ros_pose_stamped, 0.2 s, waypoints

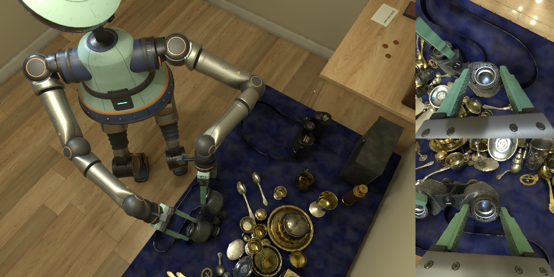R 607 169 57, 32 68 -66, 80 -57 -20, 56. L 498 244 80, 41 -10 -91, -87 25 -42, 56. Camera 830 223 1205, -44 6 -90, 17 98 -2
right_pose: {position: {x: 0.6073, y: 0.1692, z: 0.0565}, orientation: {x: -0.828, y: -0.380, z: -0.316, w: 0.265}}
right_gripper: {position: 0.0564}
left_pose: {position: {x: 0.4985, y: 0.2438, z: 0.0804}, orientation: {x: -0.589, y: 0.779, z: -0.169, w: 0.136}}
left_gripper: {position: 0.0563}

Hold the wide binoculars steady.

right_pose: {position: {x: 0.6062, y: 0.1703, z: 0.0555}, orientation: {x: -0.827, y: -0.384, z: -0.318, w: 0.261}}
right_gripper: {position: 0.0467}
left_pose: {position: {x: 0.4992, y: 0.2449, z: 0.0878}, orientation: {x: -0.570, y: 0.802, z: -0.132, w: 0.118}}
left_gripper: {position: 0.0463}
